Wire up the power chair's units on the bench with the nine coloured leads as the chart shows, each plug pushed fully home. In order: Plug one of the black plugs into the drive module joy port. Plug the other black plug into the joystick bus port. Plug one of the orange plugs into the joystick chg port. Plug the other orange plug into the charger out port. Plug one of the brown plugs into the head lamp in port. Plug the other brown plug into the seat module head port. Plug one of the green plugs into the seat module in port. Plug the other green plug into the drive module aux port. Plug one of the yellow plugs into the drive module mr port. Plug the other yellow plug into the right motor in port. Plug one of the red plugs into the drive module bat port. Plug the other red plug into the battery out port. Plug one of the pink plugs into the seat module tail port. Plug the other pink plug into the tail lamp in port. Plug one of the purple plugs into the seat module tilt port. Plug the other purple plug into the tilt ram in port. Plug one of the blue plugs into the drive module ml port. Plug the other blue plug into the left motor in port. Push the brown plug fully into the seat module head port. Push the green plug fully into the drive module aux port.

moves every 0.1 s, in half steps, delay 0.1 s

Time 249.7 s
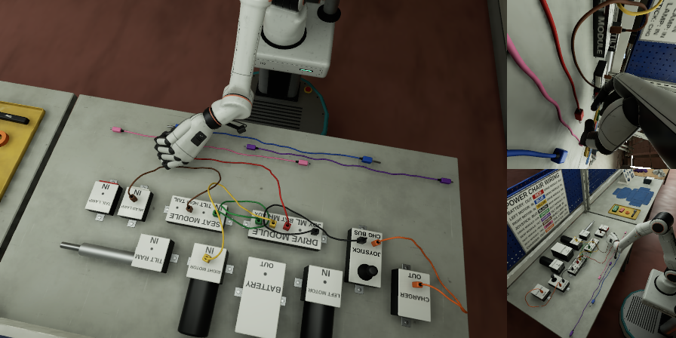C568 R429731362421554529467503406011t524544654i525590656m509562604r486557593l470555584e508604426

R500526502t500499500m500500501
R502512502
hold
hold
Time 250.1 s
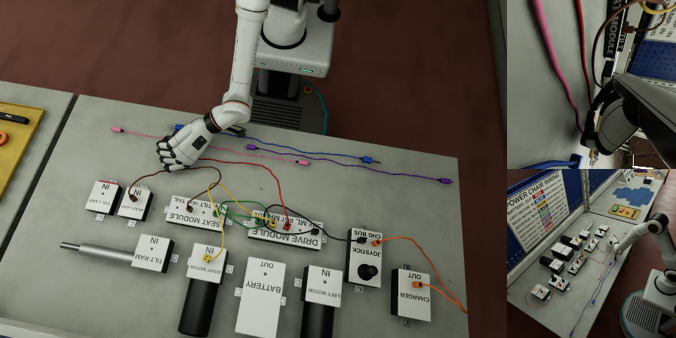C568 R429736362421554529467502406012t524543654i525591656m509562605r486557594l470555585e507606424

R500500502
Rt500503500i500497500
Rt500505500i500495500
hold
Ri501495500
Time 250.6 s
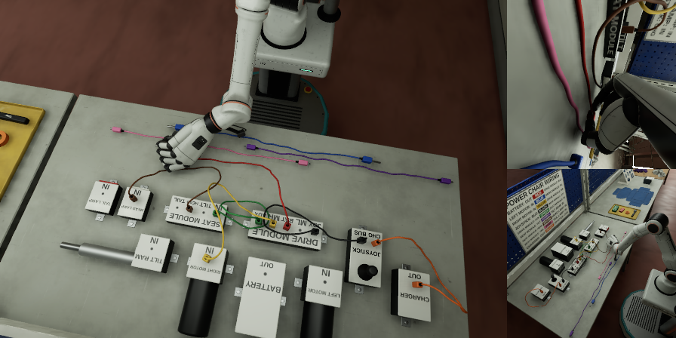C568 R428736362421554529467502406006t524547654i525587657m509561605r486557594l470555585e507606424

Rt501502500i501495500
Ri501495500
Rt500498500i500499499
Rt501505497i501493496m500500498r500500498l500501498
Rt501513495i502487493m500499495r500500496l500500496
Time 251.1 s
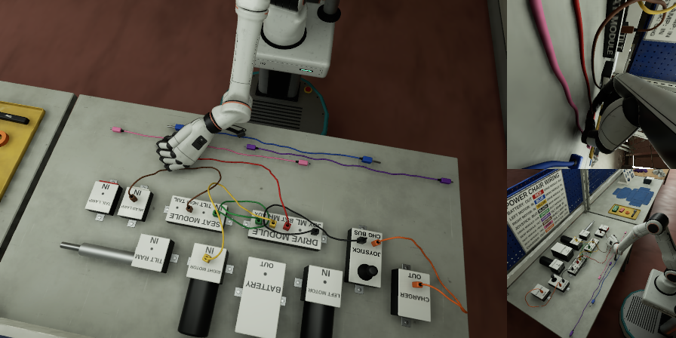C568 R428736362421554529467502406004t524547654i526584656m509562605r486557593l470555584e507606424

Rt502513495i502487494r500500496l501501496
Rt501507498i501492497m500500495r500500496l501501496
Rm500500495r500500496l501501496
Rr500501496
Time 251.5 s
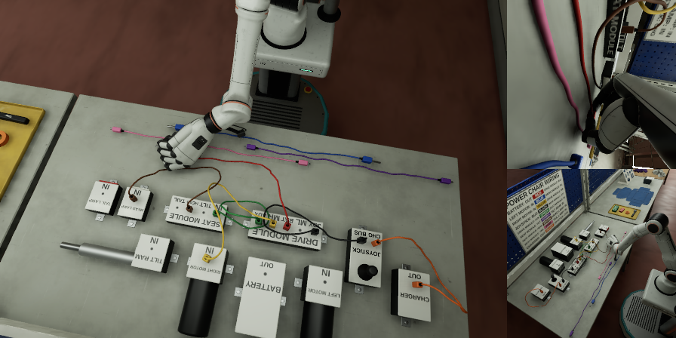C568 R429736362421554529467502406002t524549654i526583656m509561598r486557588l470557579e507606424

Rt501509497i502491496m500500496r500501496l500501497
Rt501508497m500500496r500501496l500501497
R502494502t501509497m500500496r500501496l500501497
R508476502t502511496i502489495m500501496r499501496l500501497
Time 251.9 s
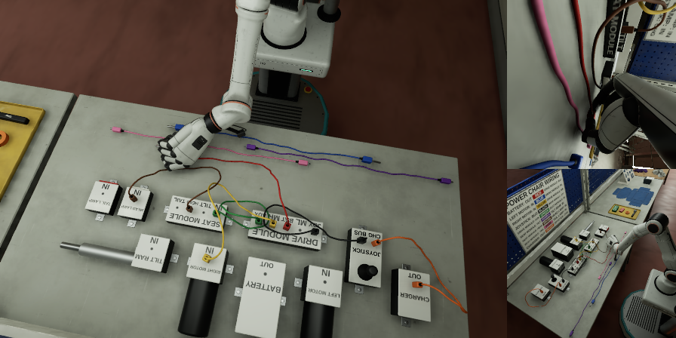C568 R429735362421554529467502406002t524549654i526583657m509561593r486558583l470558575e507605424

R520454502500500498500t501507497i501492496
R550446505498504491500t501508497i501491496m500502498r499502498l500501498
R581450505495508485500m500502498
R598464502492510480500t501510496i502489495r500502499
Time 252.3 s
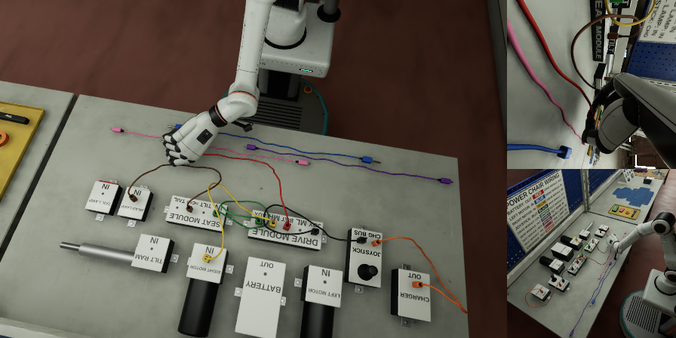C568 R439726363425559529465502406003t524549654i525583657m509563590r486560580l469559572e515598433

R604478502490512478500t501512495i502488494r500502499
R604490500491514476500t502513494i503486493
R602496499491514474500t502515493i503485492
R603496495489514473500t502517493i503483491
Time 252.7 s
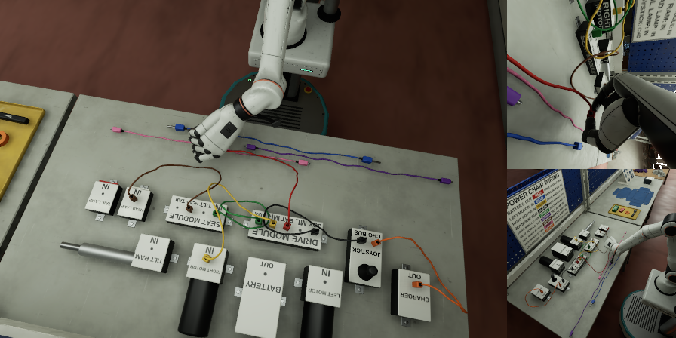C568 R463723362439573530457501410003t524549654i526582657m509564589r486561579l469559572e523593441

R604496493489514473500
R602496491489514475500
R601492485487512475500
R601486478487512475500
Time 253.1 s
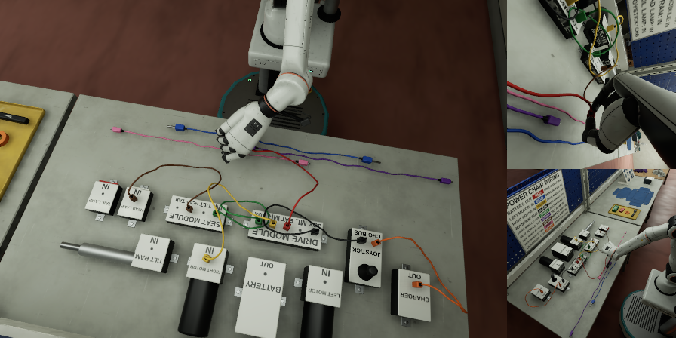C568 R486723360455585527449500414003t524549654i525583657m509564589r486561579l469559572e528591446

R598480474487514475500
R591468464485514474500
R577456453485512474500
R559444443485512474500
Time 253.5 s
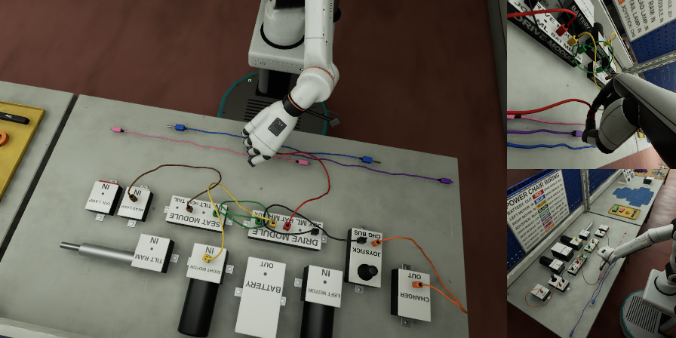C568 R507717351473594519441500419003t524549654i525583657m509564589r486561579l469559572e531590450

R542436435485512476500
R528430426484512478500
R515434421484512478500
R501442416482512478500
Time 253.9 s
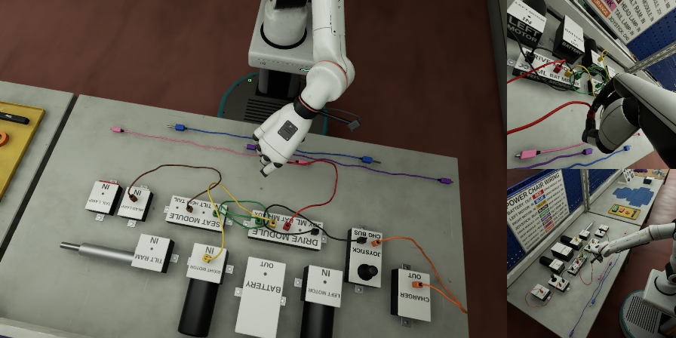C568 R515703334490599510434501425003t524549654i525583657m509564589r486561579l469559572e530591448

R494448413480512479500
R491456408479510481500
R488464403479512481500
R484472403477512481500
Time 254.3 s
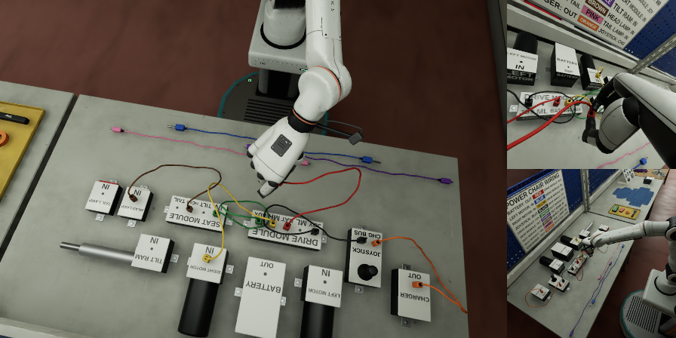C568 R514694313505600497428501431003t524549654i525583657m509564589r486561579l469559572e529594439

R482478402477512483500
R480484402475512482500
R480490400475512482500
R480496402475512484500
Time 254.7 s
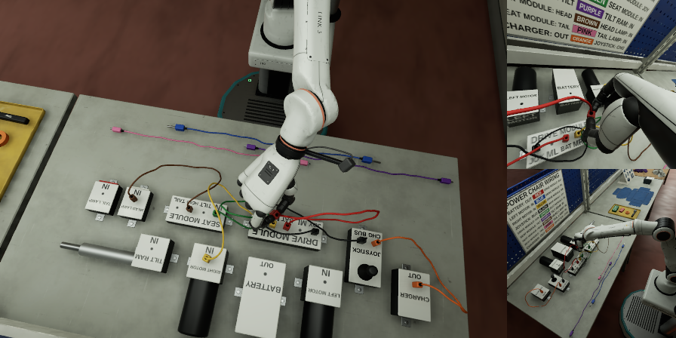C568 R511691290517597481422501437003t524549654i525583657m509564589r486561579l469559572e526601427

R480500402475512484500
R481512408475512484500
R481520418474514486500
R486528442476512489500
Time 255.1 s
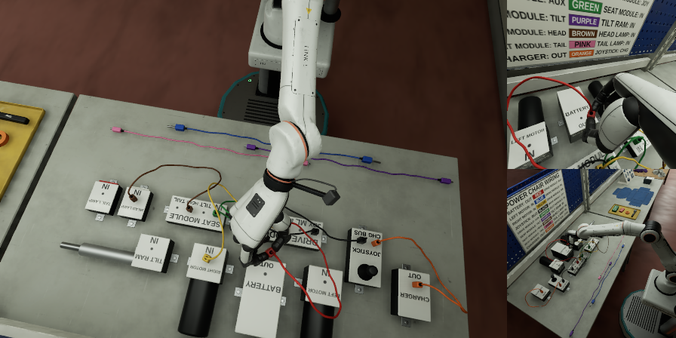C568 R508693268525590464417501444003t524549654i525583657m509564589r486561579l469559572e524610414

R493530468479508492500
R496520489487506495500
hold
Rt503515493i503484491
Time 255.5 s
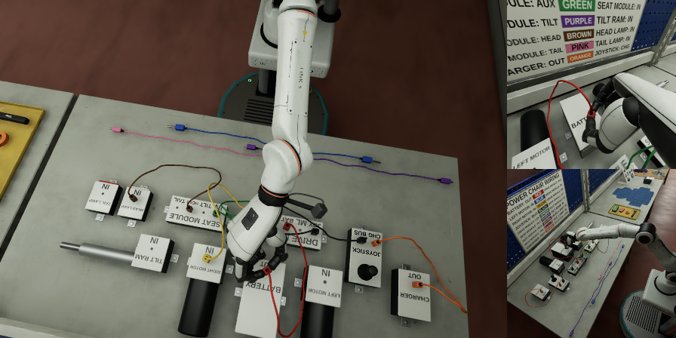C568 R507697263527585454415500448003t524549654i525583657m509564589r486561579l469559572e523613412

Rt502510495i502489494r500501499
Rt502507497i502492496m500501499
hold
hold
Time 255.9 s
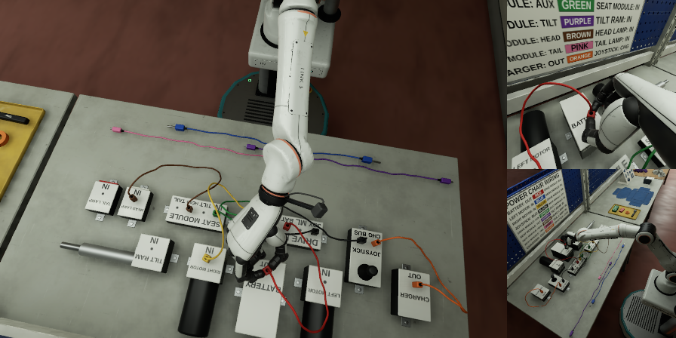C568 R507697263527585454414499448003t524549654i526583657m509565588r486562579l469559572e523613412

R497498503m500499501
hold
hold
hold
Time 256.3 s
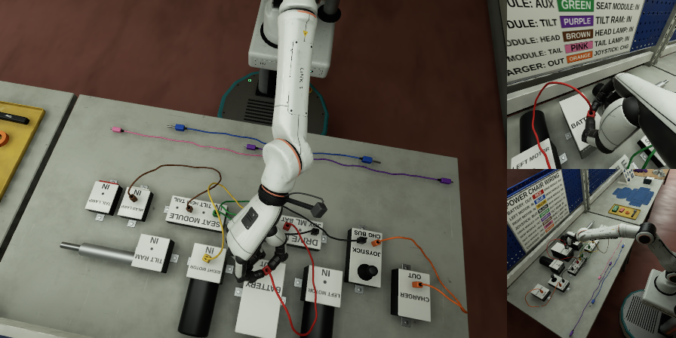C568 R507697263527585454414499448003t525549654i526583657m509564589r486562579l469559572e523613412

hold
hold
hold
hold
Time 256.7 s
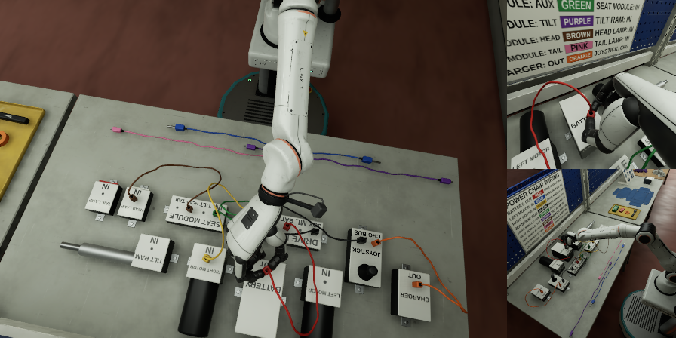C568 R507697263527585454414499448003t525549654i526583657m509564589r486562579l469559572e523613412

hold
hold
R500512500498504500500
R501526496497506497500
R501528496t501508497i501491496r499500500
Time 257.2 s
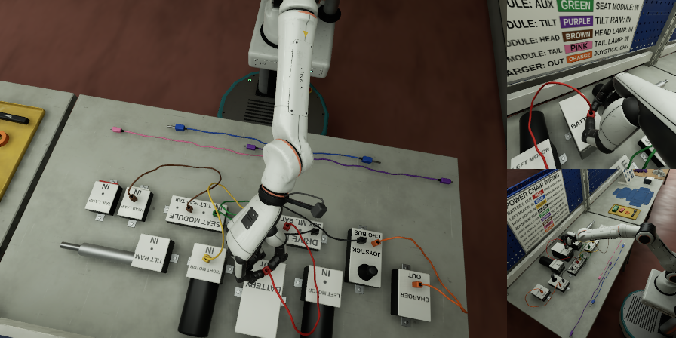C568 R507699263526584453414499450003t525549654i526583657m509564589r486562579l469559572e523614411

R498516500t501507497
R499510504
R499510504
R500512502
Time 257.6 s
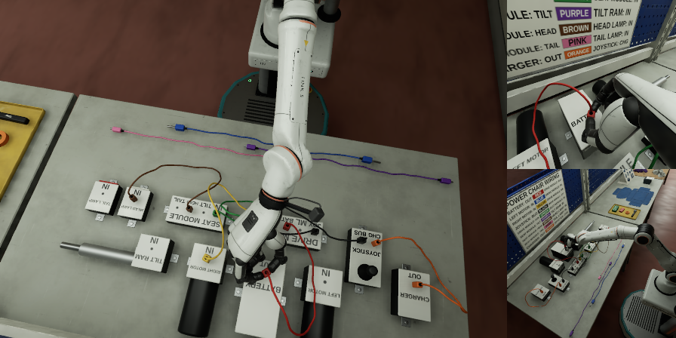C568 R507703262527584452413500450003t524549654i526582657m509564589r485561579l469559572e523615410

R500510502
R500506502
hold
hold
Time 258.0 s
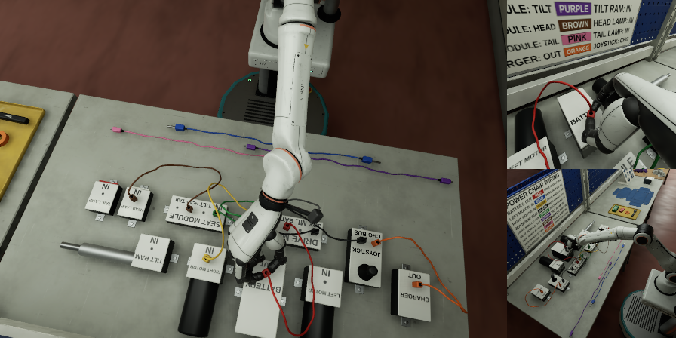C568 R507706262527584452413500450003t524549654i526582657m509564589r485561579l469559572e523615409

hold
R500500502
R500504502
R500508502
R499512504t501509497
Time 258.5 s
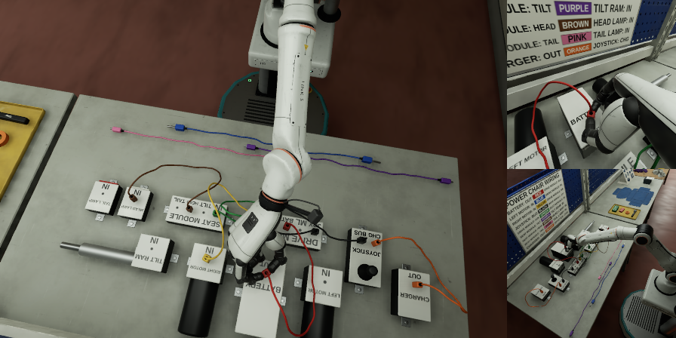C568 R507706262527584452413499450003t524549654i526582657m509564589r485561579l469559572e523616409

R499514504t501510496i502490494
R500516502t501512496i502488494
R502514502t502514495i503486493
R502514502t502515494i503485492
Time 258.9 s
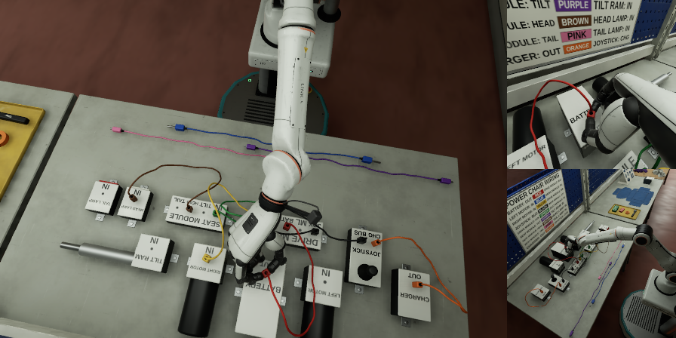C568 R507708262527584452413499450003t525549654i526582656m509564589r485561579l469559572e523616408

R502518502t502517493i503483491
R502522502
R502526502
R502528502
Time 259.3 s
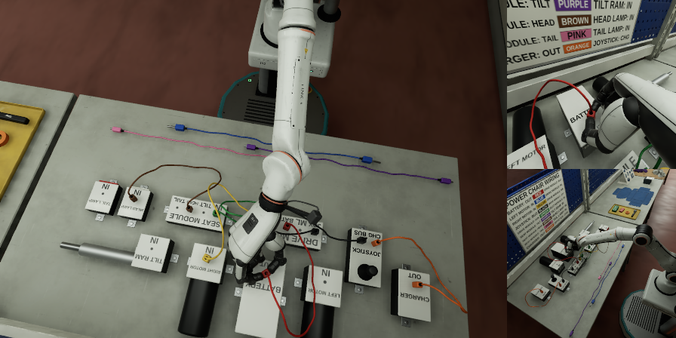C568 R507709262527583452413499451003t525549654i526582656m509564589r485561579l469559572e523617408

R502524502
R502520502
R502520502
R502524502
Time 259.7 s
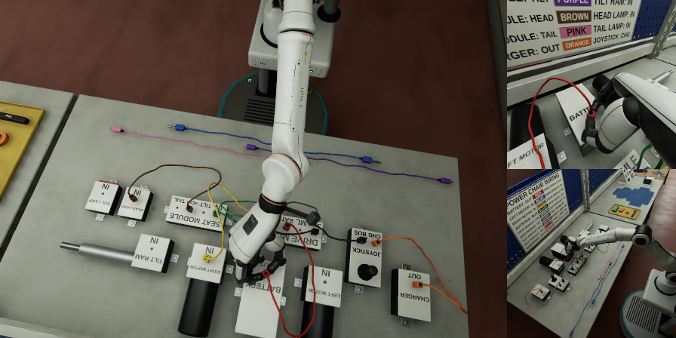C568 R507711262527583452413499451003t525549654i526582656m509564589r485561579l469559572e523617407

hold
hold
R500510502t501513495i503487494
R500500500t500504498i501495498
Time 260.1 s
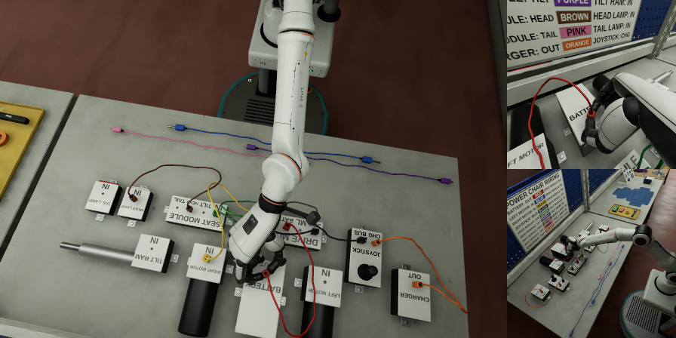C568 R507711262527583452413499450003t525549654i526582656m509564589r485561579l469559572e523617407

R500498500t500499500i500501500l500500501
R502498500t500499500l500500501
Rt500498500i499502500l501500500
Rt500498500i499502500l501500500
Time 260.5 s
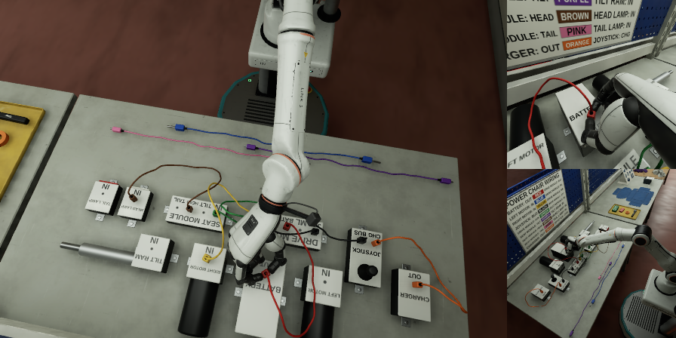C568 R507711262527584452413500451006t525547654i525584656m509564589r485561579l468559572e523617407

R500498502t500494501i499507500m500499503r500499502l501499501
R499494504t500495501i499508500m500499508r500500505l500500504
R494476511498502500500t500498500i500505500m500497510r500499506l501498505
R488454518496502501500i500501500m500499510r501495507l501497508
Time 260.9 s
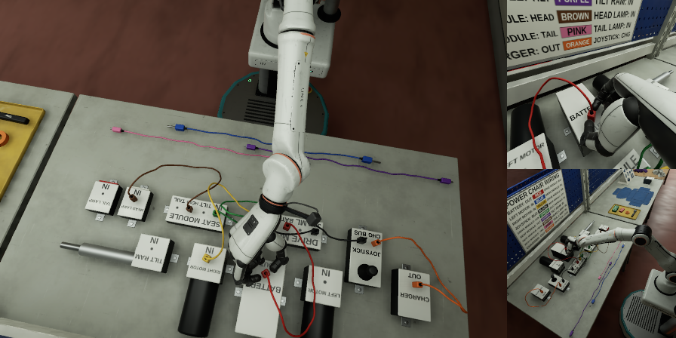C568 R506709262527583452413499451014t525542655i525592656m509562596r485561584l468558576e523616408

R479434530496502501500m500500508r500497508
R470430545498504502500l500501504
R455442556507502506500m500501503r500500503l501500502
R442462561518498512500t500500501r500500503l501500502
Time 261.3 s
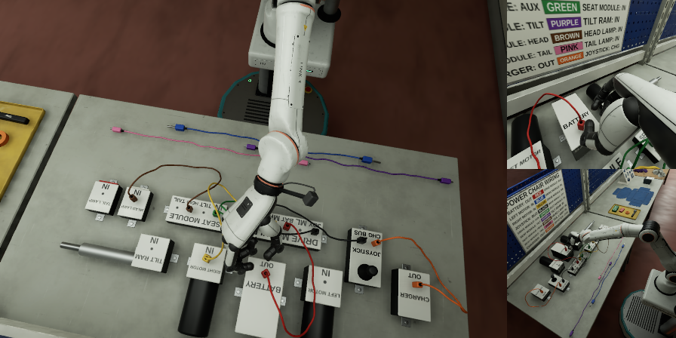C568 R500696271523584450412497453013t525542654i525591656m509562604r486557592l469557582e522607418

R435482564527494516500m500500501
R431494567531490519500l501499502
R431502565531486517500
R431508565531486517500
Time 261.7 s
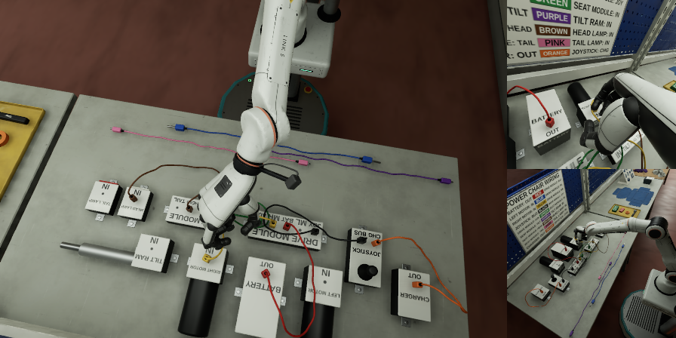C568 R485694286515594470416496446013t525542655i525591656m509562605r486557594l470555585e519603424

R431510565529484516500
R431512565527484516500
R431514565525484518500
R433514564524482520500
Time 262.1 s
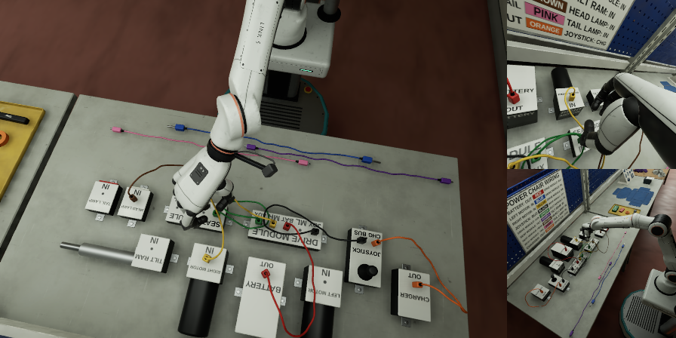C568 R469697301505599491424498435013t525542655i525591656m509562605r486557594l470555585e515601427

R435514564523482519500
R435516564522484521500
R433516564519484525500
R435516564517482524500
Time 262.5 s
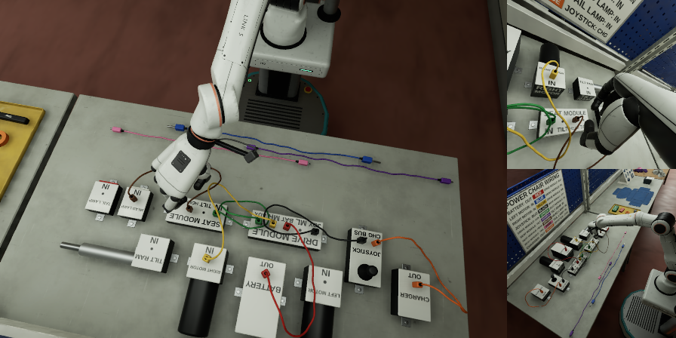C568 R454701316490599506434498425013t525542655i525591656m509562605r486557594l470555585e512600431

R435518566517484526500
R435520564517484528500
R437520564517484528500
R437520564515484528500
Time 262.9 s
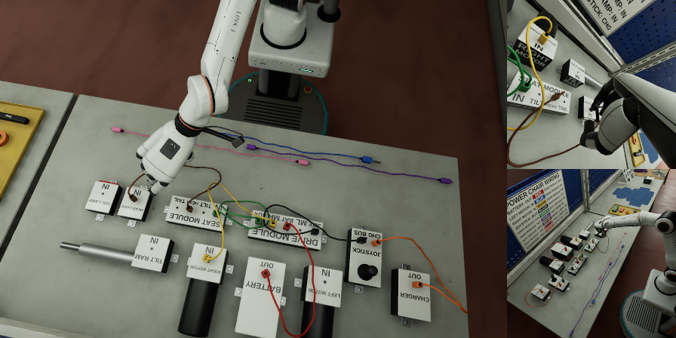C568 R438705331469594516445496416013t525542655i525591656m509562605r486557594l470555585e511597436

R437520564513484527500
R435520564513484525500
R435522564513484523500
R435522564513486523500
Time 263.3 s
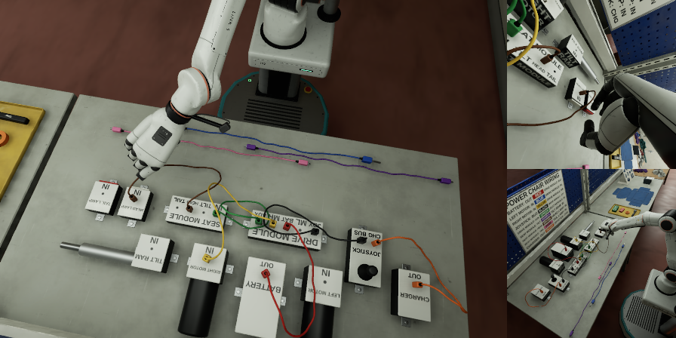C568 R423709345450584520457496410013t525542655i525591656m509562605r486557594l470555585e508596439

R435522566514488521500
R435522566512490519500
R435524566512492519500
R438524562512492521500
